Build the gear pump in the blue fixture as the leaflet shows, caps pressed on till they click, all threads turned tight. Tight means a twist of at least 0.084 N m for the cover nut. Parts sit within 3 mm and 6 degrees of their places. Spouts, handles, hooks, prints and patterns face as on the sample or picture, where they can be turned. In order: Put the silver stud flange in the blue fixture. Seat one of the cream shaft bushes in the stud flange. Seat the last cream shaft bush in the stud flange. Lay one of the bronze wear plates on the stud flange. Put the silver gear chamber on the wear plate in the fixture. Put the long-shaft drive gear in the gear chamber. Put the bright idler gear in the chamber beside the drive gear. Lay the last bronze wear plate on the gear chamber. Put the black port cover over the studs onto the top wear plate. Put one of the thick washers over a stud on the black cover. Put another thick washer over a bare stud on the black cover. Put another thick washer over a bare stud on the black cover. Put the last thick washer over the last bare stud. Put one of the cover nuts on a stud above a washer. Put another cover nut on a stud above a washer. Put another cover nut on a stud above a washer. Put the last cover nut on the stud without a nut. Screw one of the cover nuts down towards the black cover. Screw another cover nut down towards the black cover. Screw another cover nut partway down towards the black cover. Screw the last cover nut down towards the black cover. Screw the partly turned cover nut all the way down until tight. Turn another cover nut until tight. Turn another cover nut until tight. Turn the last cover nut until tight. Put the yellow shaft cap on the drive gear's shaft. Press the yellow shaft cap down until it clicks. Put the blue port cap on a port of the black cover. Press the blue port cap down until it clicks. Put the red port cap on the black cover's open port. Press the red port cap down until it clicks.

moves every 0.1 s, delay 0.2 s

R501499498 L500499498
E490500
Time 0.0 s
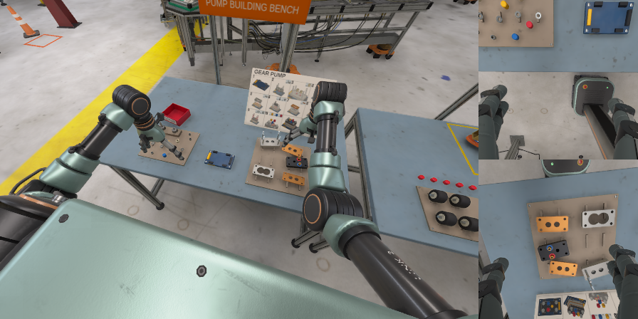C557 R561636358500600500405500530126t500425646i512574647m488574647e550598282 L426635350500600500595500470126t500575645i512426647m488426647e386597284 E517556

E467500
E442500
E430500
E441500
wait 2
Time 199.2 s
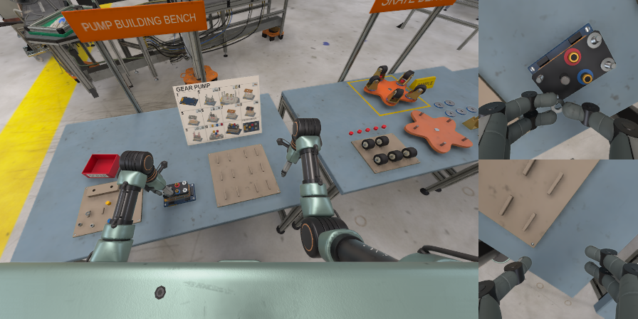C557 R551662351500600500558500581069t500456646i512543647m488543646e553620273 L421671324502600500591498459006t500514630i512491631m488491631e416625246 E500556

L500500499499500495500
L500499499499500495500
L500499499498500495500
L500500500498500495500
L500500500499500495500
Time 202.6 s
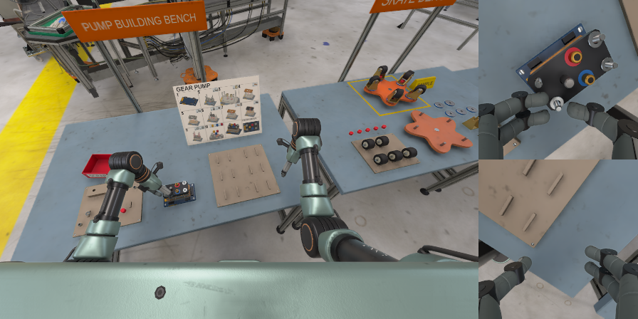C557 R552662351500600500558500581069t500456646i512543647m488543646e553620273 L421673324520598495589479460023t500520630i512479631m488482631e408621248 E500556

L491494496503497514500i500501499
L478500494502494512500
L462503492502491508500
L447508490501490504500
L441511489500489501500
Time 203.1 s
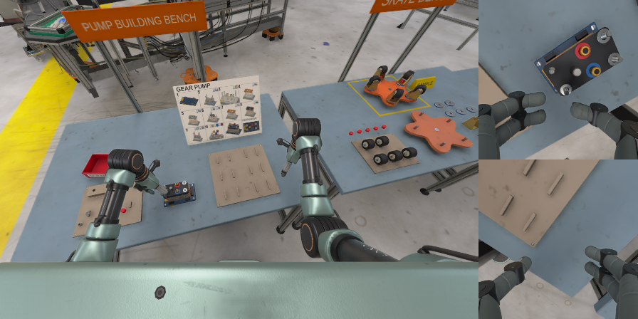C557 R551662351500600500558500581069t500456646i512543647m488543646e552620273 L410669322501600500594499467027t500523630i512478631m488479631e403620243 E500556

L438512488500488500500
L439512488501488500500
L441511488501488500500
L439512488500487500500
L439512488500487500500
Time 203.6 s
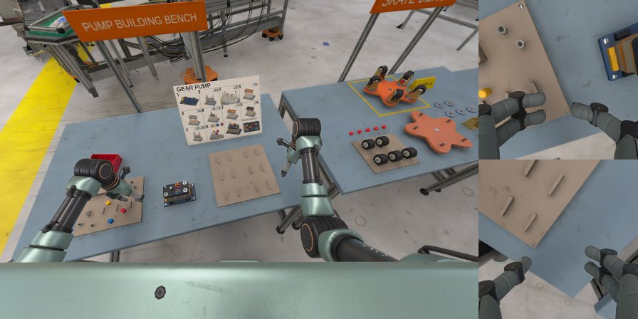C557 R552662351500600500558500581069t500456646i512543647m488543646e553620273 L383675318500600500599500485027t500523630i512478631m488479631e383605238 E500556

L440512489500487501500
L439512488500487501500
L442512489500488501500
L447510490501489501500
L457510491501491501500
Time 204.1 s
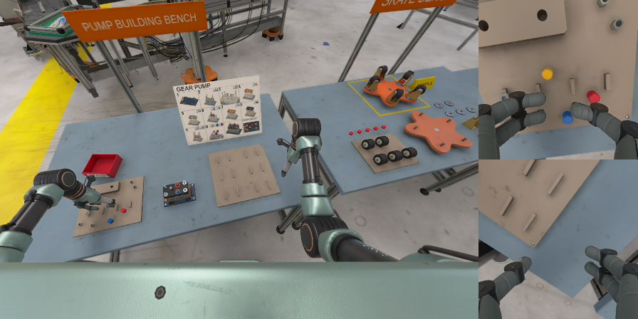C557 R552662351500600500558500581069t500456646i512543647m488543646e553620273 L351682312501600500600499508027t500523630i512478631m488479631e376598242 E500556

L473510494500495501500
L488510496500498500500
L497506498500499500500
hold
L502499499500500501500
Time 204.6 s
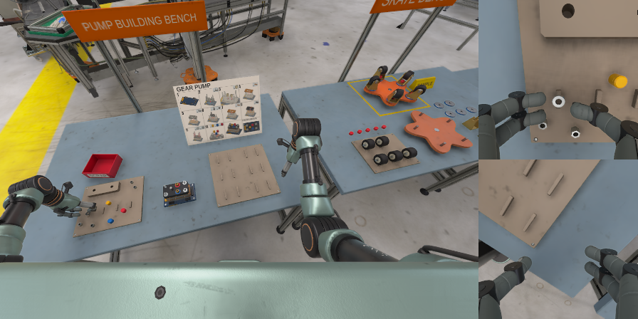C557 R552662351500600500558500581069t500456646i512543647m488543646e553620273 L335687309501600500598499519027t500523630i512478631m488479631e378598249 E500556

L502498499
hold
hold
hold
L502501498
L503504498
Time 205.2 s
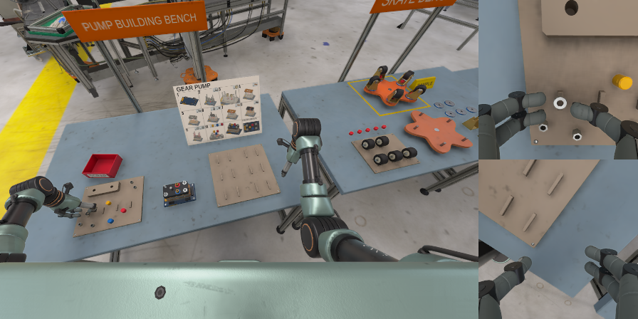C557 R552662351500600500558500581069t500456646i512543647m488543646e553620273 L335688309500600500598500519027t500523630i512478631m488479631e378598249 E500556

L503506497
L502505499
hold
L502500499
hold
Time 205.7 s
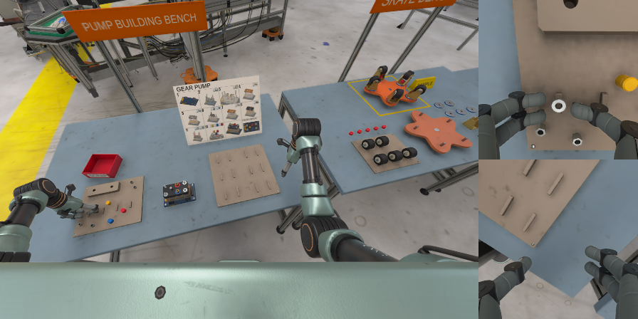C557 R552662351500600500558500581069t500456646i512543647m488543646e553620273 L336691309500600500598500519027t500523630i512478631m488479631e379600250 E500556

hold
Lt500495500i500504500m500504500
Li500505500m500505500
Lt500495500i500505500m500505500
Lt500497500i500505500m500505500
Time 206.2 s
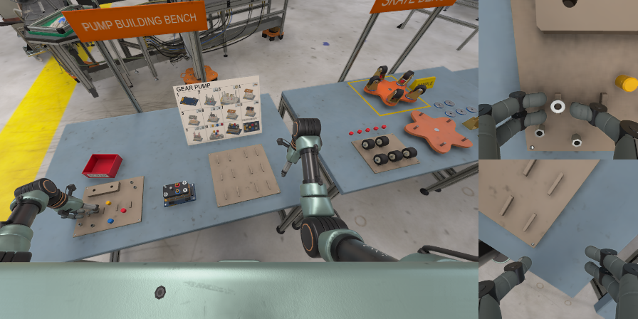C557 R552662351500600500558500581069t500456646i512543647m488543646e553620273 L336691309500600500598500519020t500519630i512482631m488482631e379600250 E500556

Lt500497500i500505500m500505500
Li500505500m500505500
Lt500497500i500505500m500505500
Lt500496500i500505500m500505500
Lt500496500i500505500m500505500
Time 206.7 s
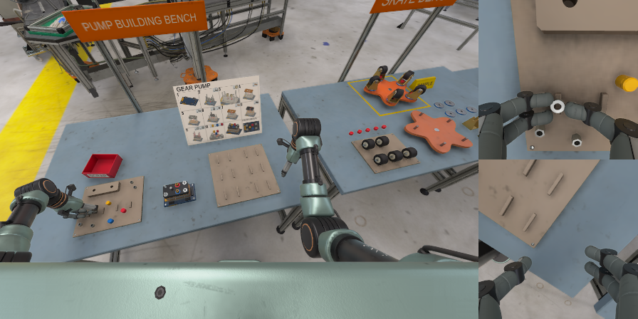C557 R552662351500600500558500581069t500456646i512543647m488543646e553620273 L336691309500600500598500519010t500515630i512488631m488488631e379600250 E500556

Lt500501499i500506499m500501499
Li500506499
Lt500498498i500502498m500502498
Lt500495498i500502498m500504498
Li500501499m500503499
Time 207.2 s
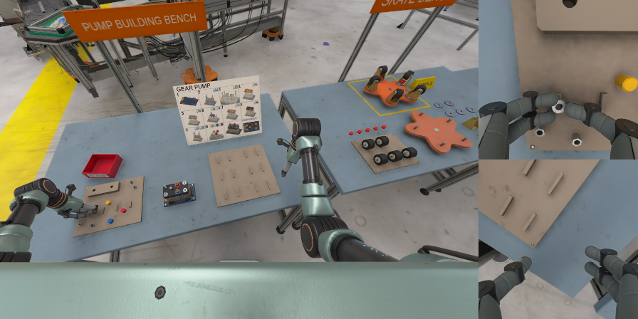C557 R552662351500600500558500581069t500456646i512543647m488543646e553620273 L336691309500600500598500519008t500516630i512492631m488490631e379600250 E500556

Li500501499
hold
Lt500496498
Li500502499
Lm500503499
L500498499
L500495499t500495498m500504499
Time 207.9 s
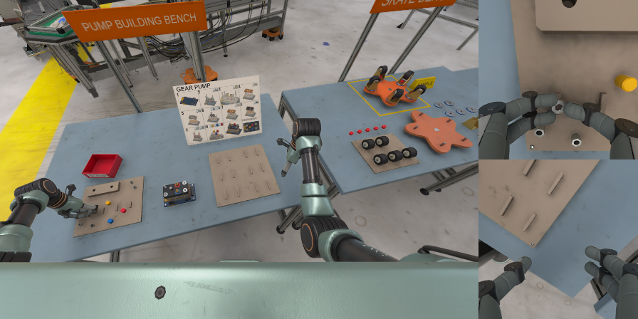C557 R552662351500600500558500581069t500456646i512543647m488543646e553620273 L336691309500600500598500519007t500515630i512491631m488490631e379600250 E500556

L501490499
L504487499500502500500
L508485501500505500500m500504498
L520486505500514500500
L534487509500523500500
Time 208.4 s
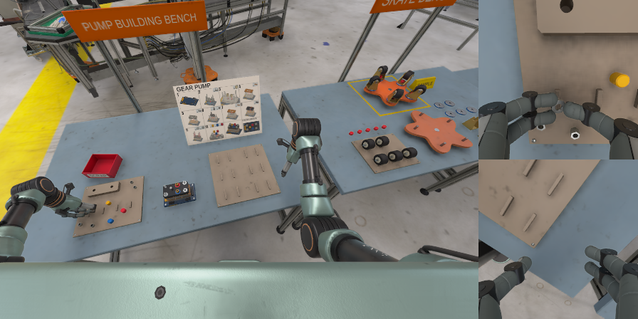C557 R552662351500600500558500581069t500456646i512543647m488543646e553620273 L337686309500600500599500516007t500514631i512491631m488490631e377598247 E500556

L549486513500534500500
L557485515500541500500
L562484517500545500500
L565484518500546499500
L565484518500546499500
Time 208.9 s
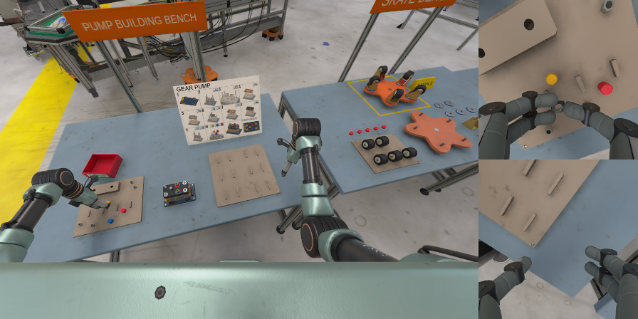C557 R552662351500600500558500581069t500456646i512543647m488543646e553620273 L361680316499600500591501458007t500514631i512491631m488490631e379601241 E500556

L564484518500546500500
L564483517500546500500
L563483517500545500500
L564484517500543500500
L562485517500541500500
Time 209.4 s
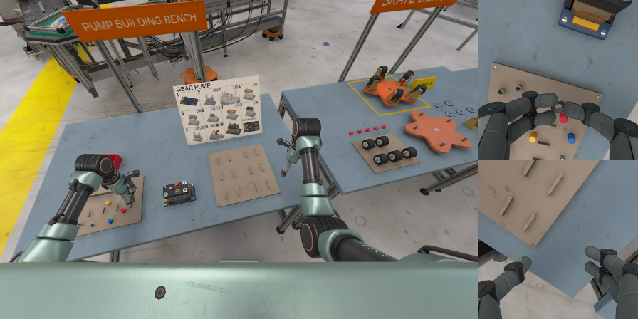C557 R552662351500600500558500581069t500456646i512543647m488543646e553620273 L396671326499600500524500403007t500514631i512491631m488490631e394614246 E500556

L555489515500540499500
L544495512500536500500
L528503507500524500500
L514509503500511500500
L503508500
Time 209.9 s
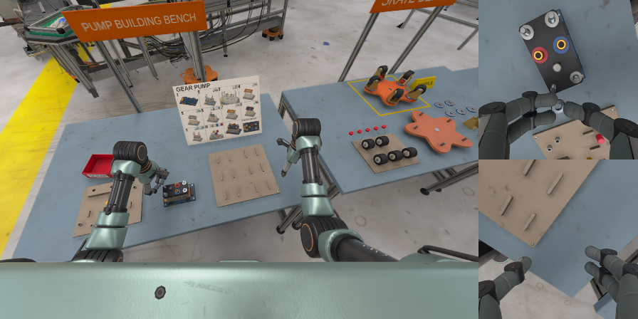C557 R551662351500600500558500581069t500456646i512543647m488543646e552620272 L418669333500600500469500405007t500514631i512491631m488490631e416623254 E500556

hold
hold
hold
hold
L501499499499500501500
L501499499498500501500
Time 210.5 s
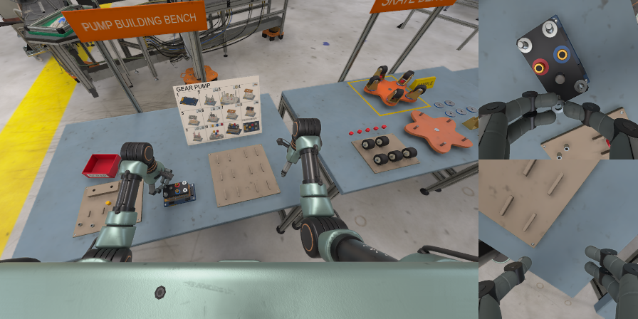C557 R551662351500600500558500581069t500456646i512543647m488543646e553620273 L418671333500600500468500405007t500514631i512491631m488490631e418624254 E500556

L501499499497500501500
L501500499496500502500t500495496i500502500
L500500499495500502500
L500500500495500502500
L500500500495500503500
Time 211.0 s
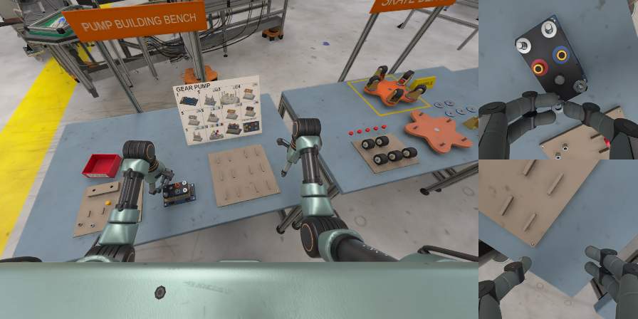C557 R552662351500600500558500581069t500456646i512543647m488543646e553620273 L419671333497600495468494406007t500514630i512491631m488490631e421624257 E500556

L501500499496500503500
L501499499496500503500
L500499499495500502500
L500500500495500502500
L500500500495500502500
